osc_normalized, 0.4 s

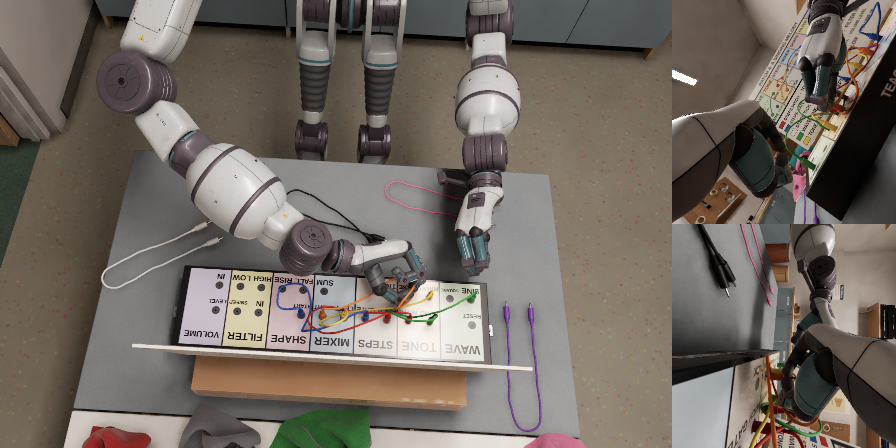R 684 157 94, 57 64 -52, -68 72 14, 0, tips 22 47 133, 28 68 134, 9 55 79. L 643 282 122, 79 25 -56, -61 41 -68, 0, tips 24 -46 133, 27 -71 135, 9 -54 93. Base. Camera 1063 -10 1194, -43 0 -90, -5 100 3

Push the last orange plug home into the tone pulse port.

[0.006, -0.005, -0.062, 0.000, 0.000, 0.000, 1.00, 0.000, 0.000, 0.000, 0.000, 0.000, 0.000, 0.000, 0.000, 0.000, 0.000, 0.000, 0.000, 0.000, 0.000, 0.000, 1.00, 0.000, 0.000, 0.000, 0.000, 0.000, 0.000, 0.000, 0.000, 0.000, 0.000, 0.000, 0.000]
